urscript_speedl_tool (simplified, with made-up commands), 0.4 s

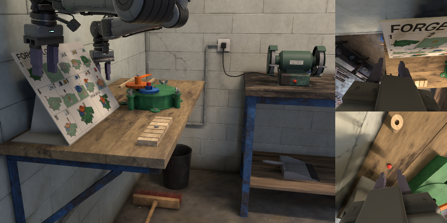R -285 271 1423, 0 100 1, 84 0 54, 33. L -339 147 895, -11 99 6, 43 0 90, 44. Base. Camera 1217, 0 29 96, 100 0 0

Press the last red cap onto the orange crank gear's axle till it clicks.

right: speedl(in_tool([-0.003, -0.005, 0.032, 0.00, 0.00, 0.00]), a=5)
right: rq_move(166)
left: speedl(in_tool([0.000, 0.000, 0.000, 0.00, 0.00, 0.00]), a=5)
left: rq_move(135)
set_base([0.000, 0.000, 0.000])
